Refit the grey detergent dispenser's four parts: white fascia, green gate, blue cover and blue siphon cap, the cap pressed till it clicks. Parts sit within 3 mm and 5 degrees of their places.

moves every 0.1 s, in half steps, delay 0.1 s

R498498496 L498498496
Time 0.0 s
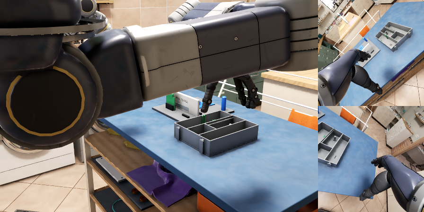C520 R541563432500600500593500537096t515488623i521606624m504606625r487607622l472604602e541510347 L471559510500600500407500463096t515512623i521394624m504394625r487393622l472396602e402564478

hold
Li501500500r500511501l500502501
Li502500500m501500500r500542494l502524507
Li502500500m502500500r502563467l506554496
Lr503550448l507561468
Ll505538455
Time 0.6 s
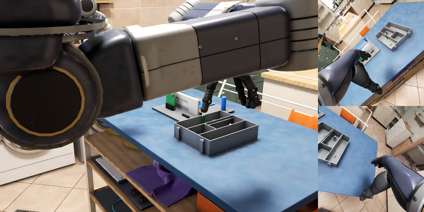C520 R541563432500600500593500537096t515488623i521606624m504606625r487607622l472604602e541510347 L471558510500600500407500463096t515512623i523394624m505394625r488450602l476438605e402564478

Ll501511465
Ll500500486
Lt500499500i501502501m500501500r500500495l500499494
L500496497t500491501i500512501m500509500
L500494497t500489501i500514501m500512500
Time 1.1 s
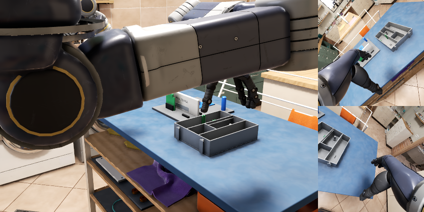C520 R541563432500600500593500537096t515488623i521606624m504606625r487607622l472604602e541510347 L471558510500600500407500464096t515511623i524396625m506395625r490460568l478462561e402564478

Lt500486501i500511500m500512500
Lt500488500i500510499m500512500
Lt500487500i500511500m500512500
Lt500487500i500512500m500512500
Lt500495500i500505500m500511500
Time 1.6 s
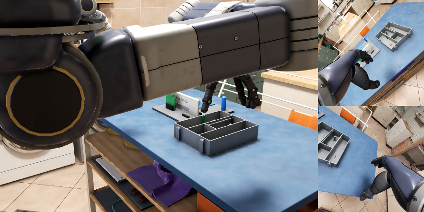C520 R541563432500600500593500537096t515488623i521606624m504606625r487607622l472604602e541510347 L471558510500600500407500464060t515491624i523417625m506415625r490460566l479461560e402564478

Lt500497500i500505500m500505500
Lt500497500m500503500
L497496495
Lt500498500m500502500
Lt500493499i500504499m500505499r500499498l500499498
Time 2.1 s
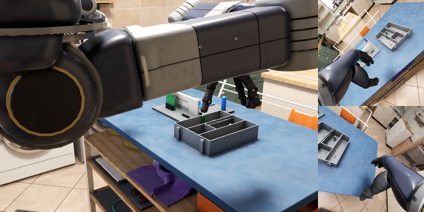C520 R541563432500600500593500537096t515488623i521606624m504606625r487607622l472604602e541510347 L471558510500600500407500464046t515484624i523424625m506423625r490460566l479461560e402564478

Lt500498500i500501500m500501500r500499500l500500499
Lt500501500i500499500m501499500
R498498499 L500496497t500502500r500500501l501500501
R500488497e499490502 L500486497e502488501
R500472497e500474500 L498472496e500472500
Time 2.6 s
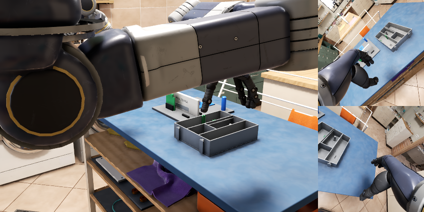C520 R541563432500600500593500537096t515488623i521606624m504606625r487607622l472604602e541510347 L471557510500600500407500464043t515482624i523424625m507424625r490459566l479461559e402564478

R498456496e500460500 L498458496e502460501
R498448496e499456502 L498448496e502454504
R498448496e499454502 L497446497e502452507
R498458499e499460502 L498456499e502458501
R498468499e500464503 L500468497e501466496
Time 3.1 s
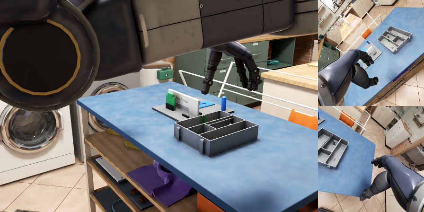C520 R541551432500600500593500537096t515488623i521606624m504606625r487607622l472604602e541500347 L470545510500600500407500464043t515482624i523424625m507424625r490459566l479461560e402553479

R500480497e502476501 L500482497e501478493
hold
R498500496
hold
hold
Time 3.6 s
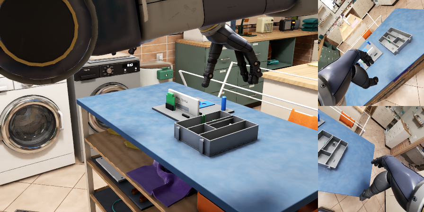C520 R541548432500600500593500537096t515488623i521606624m504606625r487607622l472604602e541494347 L471542510500600500407500463043t515482624i523424625m507424625r490459566l479461560e402548478

hold
B500502499
B499507496
B497513492
B496519489
B495526486
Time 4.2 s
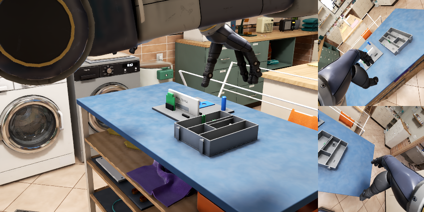C520 R541548433500600500593500535096t515488623i521606624m504606625r487607622l472604602e539494348 L471542511500600500406500465043t515482624i523424625m507424625r490459566l479461560e402548481

B494533482
B493538478
B493542476
B492547474
B491551471
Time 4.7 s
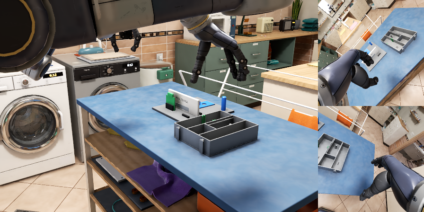C520 R535548441500600500596500529096t515488623i521606624m504606625r487607622l472604602e528494357 L472542525500600500404500472043t515482624i523424625m507424625r490459566l479461560e400548499

B491554469
B491557467
B490560466
B490561466
B490561466
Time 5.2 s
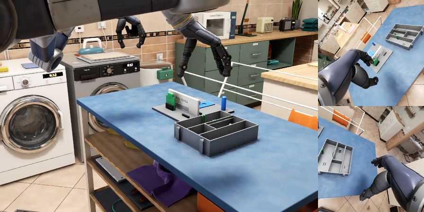C520 R528548455500600500599500517096t515488623i521606624m504606625r487607622l472604602e511494372 L475542546500600500401500483043t515482624i523424625m507424625r490459566l479461560e402548529

B490560466
B490560466
B490558467
B491556468
B491553470
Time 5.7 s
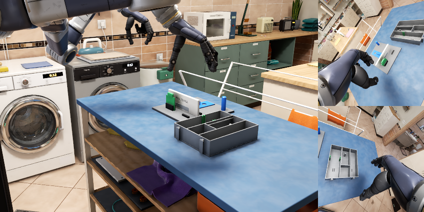C520 R523548472500600500600500504096t515488623i521606624m504606625r487607622l472604602e495494391 L482542568500600500400500496043t515482624i523424625m507424625r490459566l479461560e407548561

B491549472
B492544474
L497496495 B493540477
B494535481
B495529484
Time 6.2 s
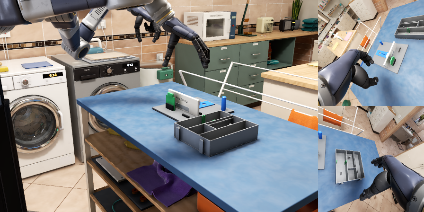C520 R520548484500600500600500494096t515488623i521606624m504606625r487607622l472604602e484494407 L489542584500600500400500506043t515482624i523424625m507424625r490459566l479461560e414548586

B496523487
R498498496 B497516490
B498510494
hold
hold
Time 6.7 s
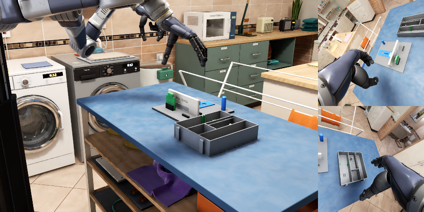C520 R519548491500600500599500489096t515488623i521606624m504606625r487607622l472604602e480494415 L493542592500600500401500511043t515482624i523424625m507424625r490459566l479461560e418548596

hold
hold
hold
R496498499
R489498481
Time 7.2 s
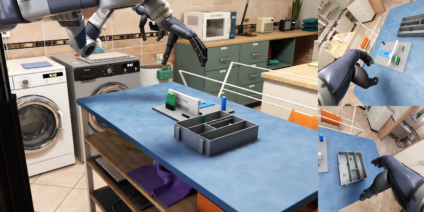C520 R519548490500600500599500489096t515488623i521606624m504606625r487607622l472604602e480494415 L493542592500600500401500511043t515482624i523424625m507424625r490459566l479461560e418548596

R481498457500502500500
R471498433500504500500
R464498417500506500500
R460500409500508500500
R459500408500510500500e463500421
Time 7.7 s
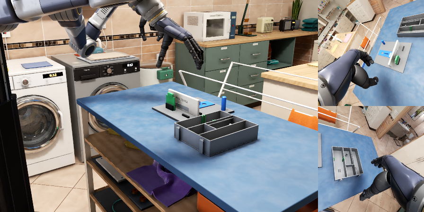C520 R514547478500600500599500486096t515488623i521606624m504606625r487607622l472604602e476493403 L493542592500600500401500511043t515482624i523424625m507424625r490459566l479461560e418548596

R457500406500510500500e456504421
R457500406499510502500e449502420
R458498405500510503500
R458498405502512501500
R458500405500512500500
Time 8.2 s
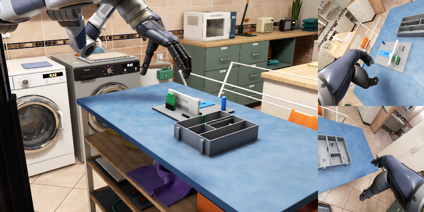C520 R503547452500600500597500477096t515488623i521606624m504606625r487607622l472604602e462493380 L493542592500600500401500511043t515482624i523424625m507424625r490459566l479461560e418548596

R458500405499512502500
R458498405499512502500e408508436
R458500405500512500500e397512443
R457500406500510500500e386512450
R457500406499510502500e382516459
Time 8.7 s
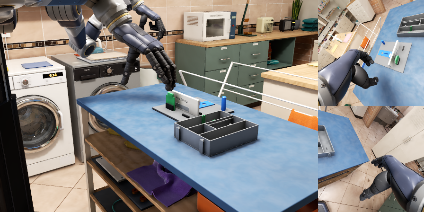C520 R492547426500600500594500466096t515488623i521606624m504606625r487607622l472604602e437494362 L493542592500600500401500511043t515482624i523424625m507424625r490459566l479461560e418548596

R458500405500510500500
R460498406500510500500
R461498412500508500500
R464500420500506500500
R472500439498504499500
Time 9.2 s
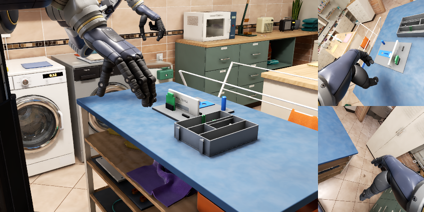C520 R482547401500600501591500458096t515488623i521606624m504606625r487607622l472604602e402499355 L493542592500600500401500511043t515482624i523424625m507424625r490459566l479461560e418548596

R480498458
R491500480500502500500
R498500493
hold
hold
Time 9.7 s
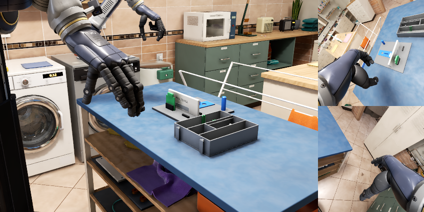C520 R478548391500600500590500456096t515488623i521606624m504606625r487607622l472604602e389501357 L493542592500600500401500511043t515482624i523424625m507424625r490459566l479461560e418548596

hold
hold
R494498498
R493498499
hold
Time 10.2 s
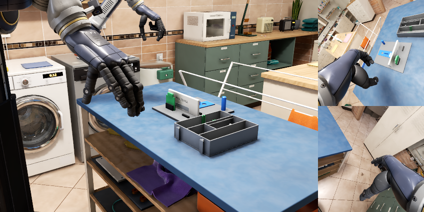C520 R477547391500600500590500456096t515488623i521606624m504606625r487607622l472604602e389501357 L493542592500600500401500511043t515482624i523424625m507424625r490459566l479461560e418548596

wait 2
L498500499
L504502495499498502500
L514506488499492504500e508490506
L525512482497486507500e510484510
L534520474497482510500e516480513
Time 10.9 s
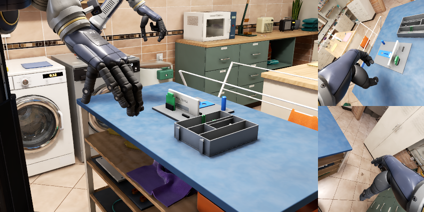C520 R477547391500600500590500456096t515488623i521606624m504606625r487607622l472604602e388501357 L495543591498600499400498509043t515482624i523424625m507424625r490459566l479461560e419547597

L543528465497478510500e524474514
L550534460500472510500e529470515
L552538457501468508500e533464516
L552542455502468507500e533462516
L548548454503468503500e536460513
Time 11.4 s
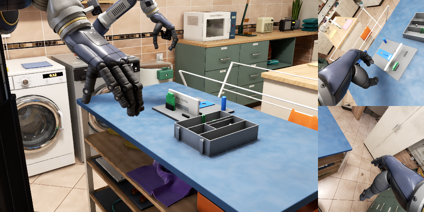C520 R477547391500600500590500456096t515488623i521606624m504606625r487607622l472604602e388501357 L507551581488599496402488486043t515482624i523424625m507424625r490459566l479461560e426539601

L545550454504468498500e538460510
L539550457507470495500e539458509
L536548462506472492500e543458504
L529544467505476491500e540460501
L524538473503480490500e537462499
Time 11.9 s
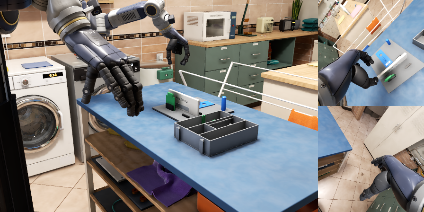C520 R477547391500600500590500456096t515488623i521606624m504606625r487607622l472604602e388501357 L520565569490599497410490458043t515482624i523424625m507424625r490459566l479461560e437528603

L516532480504484488500e530468498
L511526486503488490500e522476498
L507520488501492493500e517482498
L505512494501494496500e515488497
Le510494498
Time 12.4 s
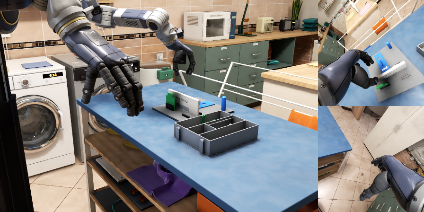C520 R477547391500600500590500456096t515488623i521606624m504606625r487607622l472604602e388501357 L525574564499600500416499446043t515482624i523424625m507424625r490459566l479461560e444520603

hold
L497498500
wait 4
L499500502
hold
hold
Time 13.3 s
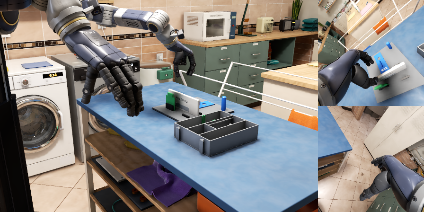C520 R477547391500600500590500456096t515488623i521606624m504606625r487607622l472604602e388501357 L526574564500600500417500445043t515482624i523424625m507424625r490459566l479461560e445519603

L497502500m500501500
L497514500t500495500i500505500m500505500
L497528500
L497542500m500505500
L499550502t500497500i500504500m500505500e498522496
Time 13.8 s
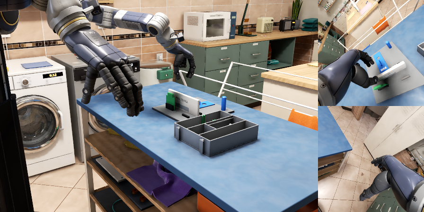C520 R477547391500600500590500456096t515488623i521606624m504606625r487607622l472604602e388501357 L526578564500600500417500445036t515479624i523428625m507428625r490459566l479461560e445521603

L499554502500500497500t500497500i500504500m500505500e498524493
L497554500t500497500i500504500m500505500e498526493
L497548500t500497500i500504500m500505500
L497542500t500497500i500504500m500505500
L498530499t500497500i500504500m500505500
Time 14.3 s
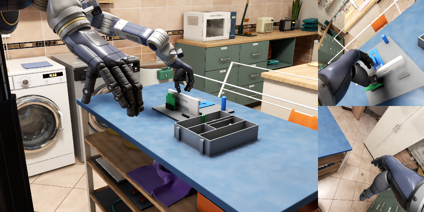C520 R477547391500600500590500456096t515488623i521606624m504606625r487607622l472604602e388501357 L526592564500600500417500445026t515475624i523433625m507435625r490459566l479461560e444528601

L497520500t500496500i500505500m500505500
Li500505500m500505500
Lt500496500i500505500m500505500
Lt499496500i500505500m500505500
Lt499496500i500505500m500505500
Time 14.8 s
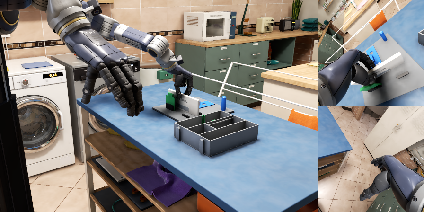C520 R477547391500600500590500456096t515488623i521606624m504606625r487607622l472604602e388501357 L526597564501600500417500445014t516470624i523440625m507442625r490459566l479461560e444531600

Lt500501500i500505500m500501500
Lt500501500i500505500
Lt500495499i500501499m499503498
Lt501486496i499503498m499507497r500500498l500500498
Lt502479494i498506497m499510496r500500497
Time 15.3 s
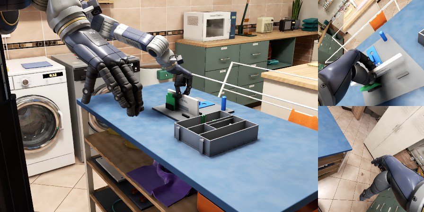C520 R477547391500600500590500456096t515488623i521606624m504606625r487607622l472604602e388501357 L526597564501600500417500445009t515470625i524446626m507445625r490459566l479461560e444531600

Lt502479493i498509497m499511495l500500497
L497496500i498509496r500500497
L497482500m499512494r500500497l501500498
L500464500m499511494l501499498
L500442500r500500497l501499498e507468508
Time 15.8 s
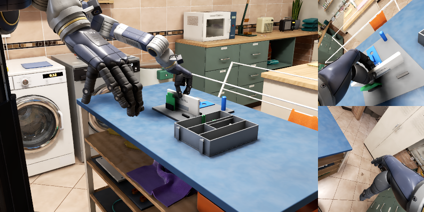C520 R477547391500600500590500456096t515488623i521606624m504606625r487607622l472604602e388501357 L526596564500600500417500445006t515467624i523446625m506446626r490460562l479461556e444530600

L497424497l500500498e508458509
L497408487r500500497l500500498e516452505
L497406469
L496434435499500502500t501480493r499499498l500499498
R498500499 L495468401e576492463
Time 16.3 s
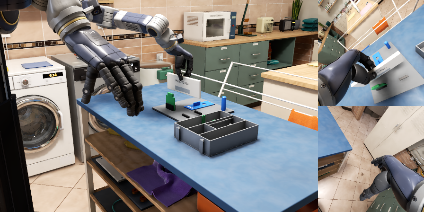C520 R477547391500600500590500456096t515488623i521606624m504606625r487607622l472604602e388501357 L526575561501600500417501445006t515467624i523445625m506446625r491460558l479460553e447520602

L494490383e590498449
L494496383r500499499l500499499e589506438
L493498384499500502500e586512425
L492500383e582510417
L492500383499500502500r500499499e576510412
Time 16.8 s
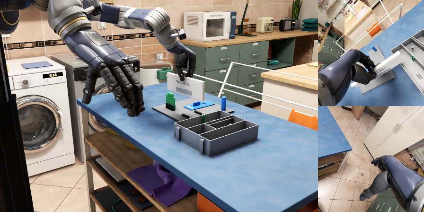C520 R477547391500600500590500456096t515488623i521606624m504606625r487607622l472604602e388501357 L525571531500600499417499444006t515467624i523445625m506446625r490458557l478458551e469520588

L493498384499500502500e569506404
L493498384499500502500e560504400
L493498387e550504396
L492504388499502502500e539508398
L492514396e529506400
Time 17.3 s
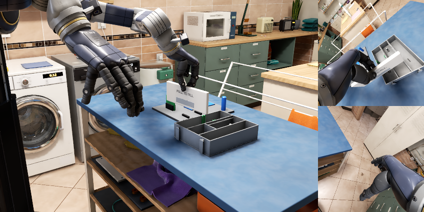C520 R477547391500600500590500456096t515488623i521606624m504606625r487607622l472604602e388501357 L523571499498600499417498444006t515467624i523445625m506446625r490458556l478458551e487522561

L493534423
L496550453
L498548480497500500500
L500536497t500481493i499509497
L499518504
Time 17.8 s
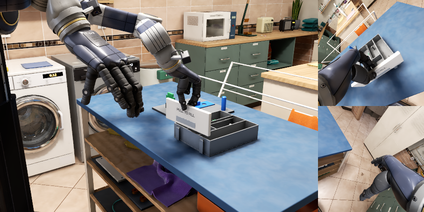C520 R477548390500600500590500456096t515488623i521606624m504606625r487607622l472604602e388501357 L522581480497600498417497445006t515467624i523445625m506446625r490458556l478458551e490527544

hold
hold
hold
hold
hold
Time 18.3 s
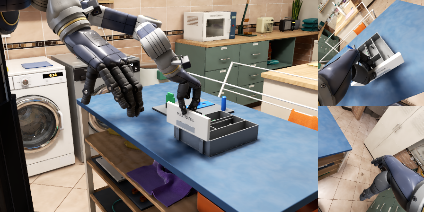C520 R477548390500600500590500456096t515488623i521606624m504606625r487607622l472604602e388501357 L523584480497600498417496445006t515467624i524446625m506446625r490458556l478458551e490529544

L499498504
hold
L497498503
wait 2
L497500503501500498500
L497504503503502497500
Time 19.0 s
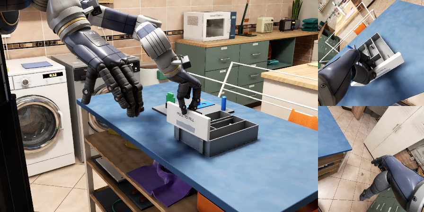C520 R477548390500600500590500456096t515488623i521606624m504606625r487607622l472604602e388501357 L523584480497600498417496445006t515467624i524446625m506446625r490458556l478458551e490529544

L496508502504502495500
L497510503503502497500
L499508504
L501506506
L501504506
